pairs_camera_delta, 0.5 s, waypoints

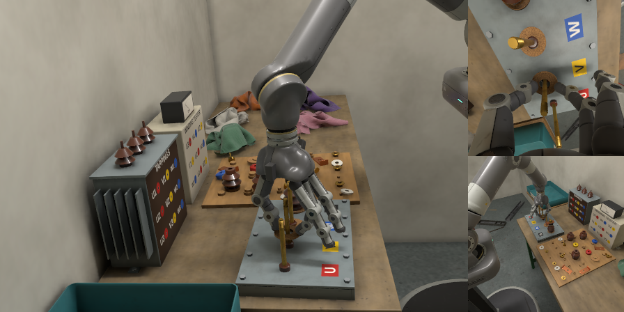R 111 137 988, 10 93 35, 85 10 -52, 31, tips 0 -27 176, 30 98 176, 0 27 178, -30 98 176. Camera 573, -10 -93 -35

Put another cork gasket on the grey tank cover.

position x=+4 y=+28 z=+11 rotation rx=-0.1 ry=-0.1 rz=+0.2 grip=-15 thumb thumb_x=+0 thumb_y=+9 thumb_z=-3 index index_x=+0 index_y=+0 index_z=+0 middle middle_x=+0 middle_y=-13 middle_z=-4 ring ring_x=+0 ring_y=+0 ring_z=+0
